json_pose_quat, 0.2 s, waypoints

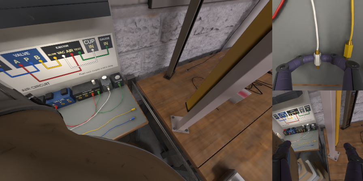R 240 -255 544, 45 78 -44, 76 -59 -27, 126, tips 0 -74 146, 0 74 147. L -75 593 2, 0 0 -100, -55 -83 0, 12, tips 0 14 130, 0 -15 130. Base. Head 27 51. Camera 79 34 671, 56 29 -78, 45 -89 0
{"right": {"position": [0.240, -0.255, 0.544], "rotation": [0.330, -0.790, -0.308, -0.416], "gripper": 0.126, "thumb": [0.000, -0.074, 0.146], "index": [0.000, 0.074, 0.147]}, "left": {"position": [-0.075, 0.593, 0.002], "rotation": [0.000, 0.958, -0.288, 0.000], "gripper": 0.012, "thumb": [0.000, 0.014, 0.130], "index": [0.000, -0.015, 0.130]}, "base": [0.000, 0.000, 0.000], "head": [0.472, 0.888]}

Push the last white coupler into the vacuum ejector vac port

{"right": {"position": [0.240, -0.254, 0.544], "rotation": [0.330, -0.790, -0.307, -0.416]}, "left": {"rotation": [0.000, 0.958, -0.288, -0.001], "gripper": 0.009, "thumb": [0.000, 0.015, 0.130], "index": [0.000, -0.012, 0.130]}}
